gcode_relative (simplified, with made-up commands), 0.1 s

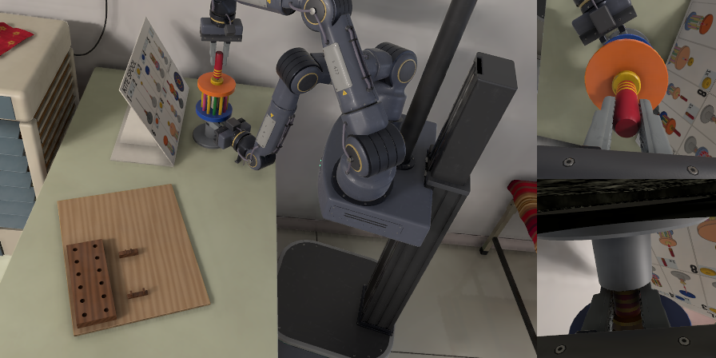R 545 -66 75, 86 -51 0, 51 86 0, 22. L 539 -64 282, 0 -1 -100, 89 45 0, 22. Base. Camera 154 1208 1100, 10 -72 -69, -95 -27 14

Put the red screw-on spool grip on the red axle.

T1 G91 G1 X0.0 Y0.0 Z0.0 A0.0 B0.0 C0.0 S0.0
T2 G91 G1 X0.0 Y0.0 Z0.0 A0.0 B0.0 C0.0 S0.3
